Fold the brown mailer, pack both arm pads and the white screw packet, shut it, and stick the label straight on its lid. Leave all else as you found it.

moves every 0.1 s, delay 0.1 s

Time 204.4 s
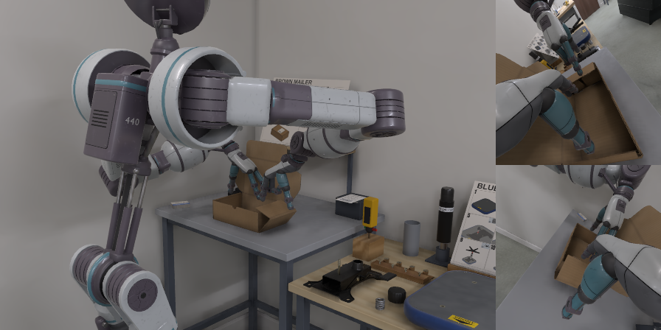C512 R523632699499600498435500576086t522486652i522629652m508554595e584540585 L493634739504600507418500557119t521514652i530371654m506370655e378609702

hold
Rm500500499
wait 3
R502499500504500504500t499507501i499491502 L500502501499500501500t500493502i500503501m500502500
R505498500508499508500t499511501i499487502 L500504502498500501500t500489502i500506501m500505500
R508499500510499510500t500513501i500485502 L500504502498499501500t500487501i500509501m500509500
R508498500511499510500t500512501i500488501 L501503503498499502500t500488500i500509500m500511500
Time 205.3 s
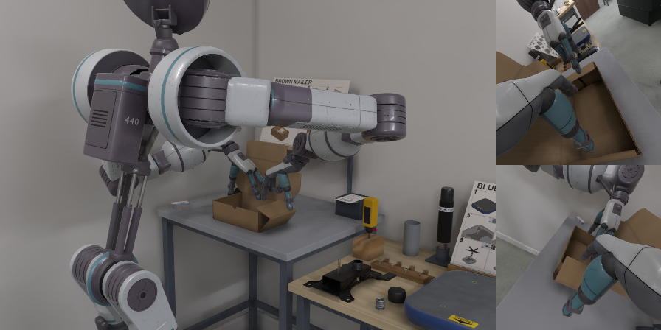C512 R523631699493600504435493575076t521492653i521622654m508554593e585544580 L493635739503600505418500557115t522509653i530374655m506372654e379609702

R507499500511499510500t500511500i500489500 L500504504498499502500t500491499m500511500
R506500501511499510500t500511500i500489500 L499505503497499502500t500491500i500505499m500511500
R506500501511498511500t500511500i500490500 L499504503497499502500t500490500i500507499m500511500
R507499501510498511500t500511500i500495500 L500505503498499501500t500493500i500510500m500511500
R507500501510499510500t500504500i500495500e491537481 L500509502i500510500m500511500
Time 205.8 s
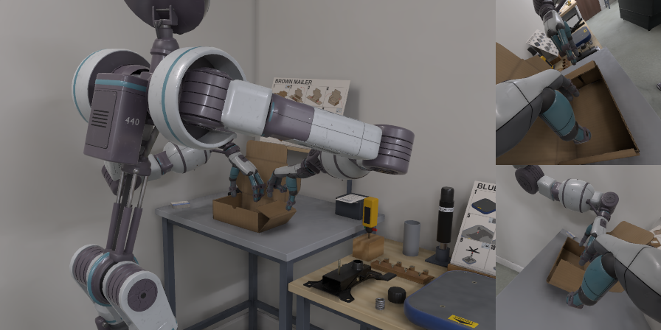C512 R526630700476594522436467570049t521509653i521604655m508554593e585563567 L492637741500600500417500555083t522492653i529387655m506389654e381609703

R507500501511499510500t500503500e489536482 L499514501t500497500i500511500m500505500
R506500501511499510500t500498500i500499500 L499517501t500497500i500504500m500505500
R506499501511499511500t500506500i501494500m500500499 L500516501500500500500t500496500i500504500
R506500501511499511500t500501500i500499500m500500501 L500516501t500499500m500501500
R506501501511499510500i500498500m500500501 L500517501t500491499i500508499m500503499
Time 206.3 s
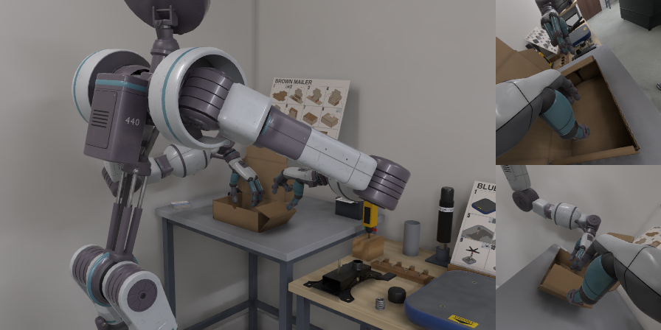C512 R529629701459583538443444560042t522515653i521599655m508554593e578582558 L492643741500600500416500555066t522486653i529399655m506400655e381611701

R506500502511499510500t500501500i500502500m500500501 L499517501t500498500i500501500m500501500
R505502502510499510500t500501500i500501500 L499517500t500494500i500503500m500503500
R503512501507499508500 L499517500t500503500i500497500m500499500
R501523500505500505500e476530501 L500517501
R500528500504500504500 L500516501
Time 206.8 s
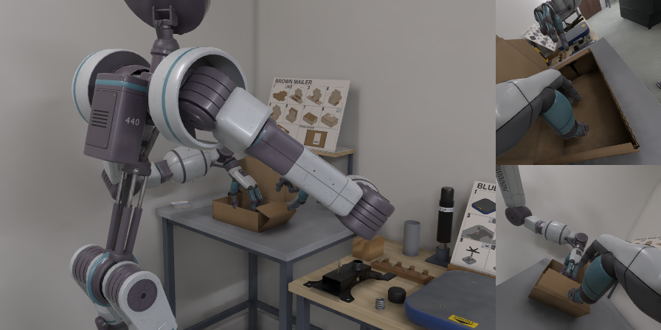C512 R531630702446567550453426548038t521517653i522598655m508554593e568599556 L492652742500600499416500555057t522480653i529403655m506402654e381613699

R500528499503500504500 L500516500
R500516500 L499516500
R498507501 L499519500t499500501
R492502509501500501500 L499520500m499500501
R486503517 Li500499501
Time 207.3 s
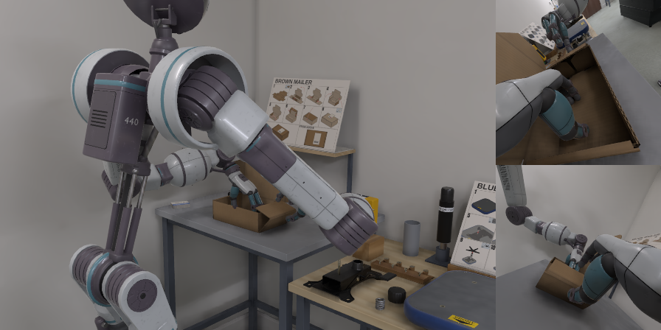C512 R531639702442562554457421544038t521517653i522598655m508554593e560608557 L492656742500600500416500555062t522484653i530401654m506401654e382614698

R482501522501500501500e494506514 Lt499499501
R482498522e496502514 L498521501
R482498521499501499500e498500514 Li501498501m500499501
R483497521498501498500e499498514 Lt499499500i501498501m500499501
R489499515e500498509
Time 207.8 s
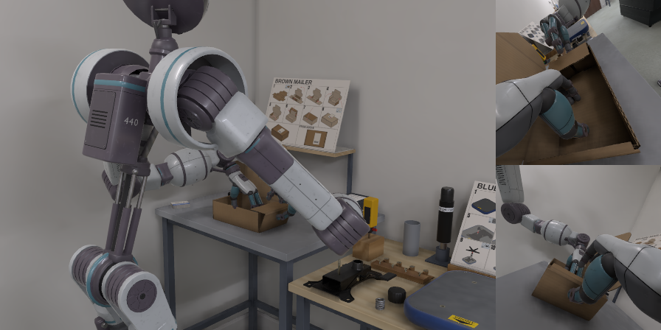C512 R522640710442560554458420543038t521517653i522598655m508554593e556611564 L492656742500600500416500555062t522484653i529402654m506401654e382614698

Li501497501
hold
hold
Rt500501500 Li501497501
Rt500501500i500498500
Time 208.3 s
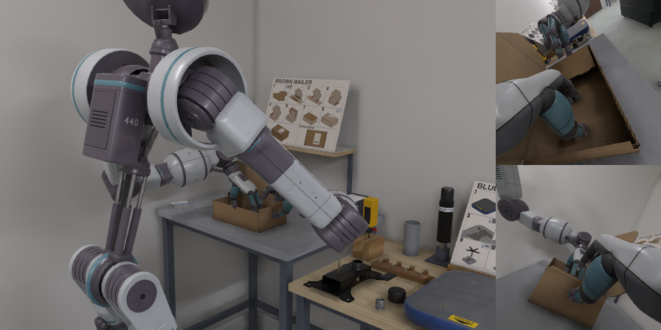C512 R519639713443562554457421544038t521517653i522598655m508554593e556610567 L492656742500600500416500554062t522484653i530402655m506401654e382614698

R501503504498500498500t501500500i500495500 Lt499499501m499499501
R501506505496500496500t501500500
R501507506496500494500t500499500i500495500
R500509505496500494500t500504500m500500499 Lt498499500i501496500
R501508505496500494500t500507499i501495499m500500498
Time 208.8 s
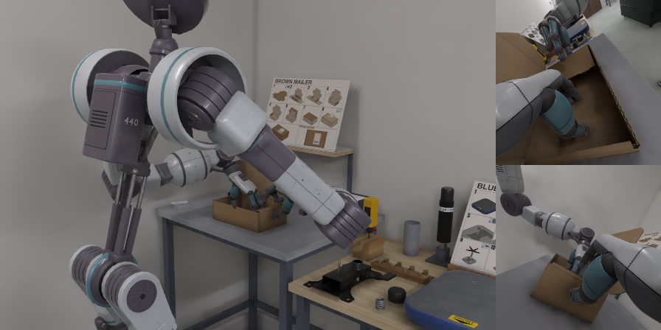C512 R519642713447568551452427548036t522517653i522593655m508554593e558608567 L492656742500600500416500554061t522483654i530402655m506401655e382614698

R501509505495500495500t500508499i501495499m500500497
R500508505495500495500t500507499i501495499m500500497
R500508505496500495500i500496500m500500496 Lm500499501
R500509505497500496500t499500501i499505501m500500502
R500510505498500498500
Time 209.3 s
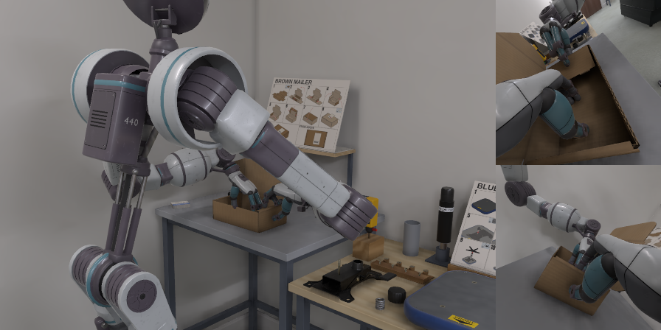C512 R519645714454576545445435553025t522525652i523586654m509554589e562603569 L492656742500600500416500554062t522483653i530401655m506401654e382614698

R499511505t499498501m500500503
R499511504499500499500t499499501m500500502e500499503 L499521500i501496501
R498510505498500498500
R497513506497500498500 Lt497499500
R496516506496500497500t500501500
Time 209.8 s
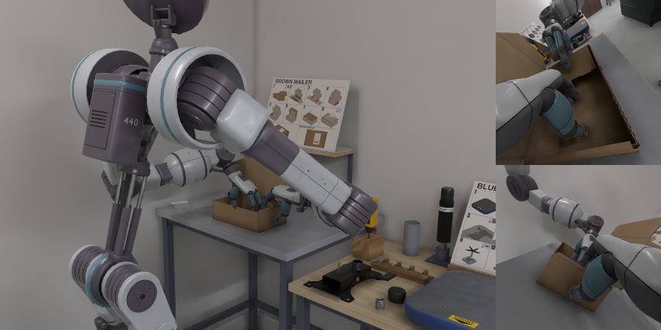C512 R518648714457579544443438555031t521522654i522593655m509554590e563601571 L492656742500600500416500554062t522483653i530401655m506401655e382614698

R496518507495500496500t500503500i500499500 Li501495500
R497519505492499494500m500500504
R499519503489499492500
R500519502488500491500t500503500m500500506e515471517 L500521501499501501500
R501519501488500490500t500501500m499499508
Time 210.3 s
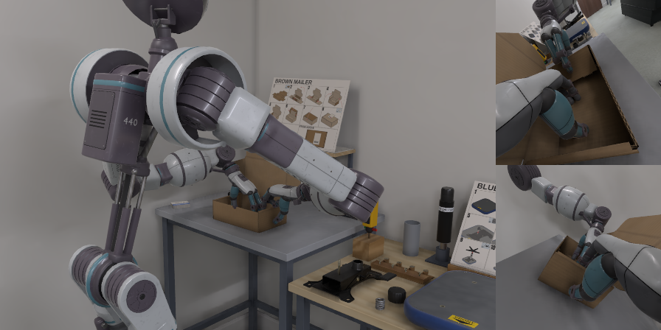C512 R518649715467588535437452561029t521524654i522592655m509556586e567593575 L492656742500600500416500554062t521483653i530401654m505401654e382614698

R502519501488499490500m499499509
R502521500488499491500t500499500m499499510
R502522500488500492500m500499511
R503522500489500493500m500499512
R503523500492500496500m500499513
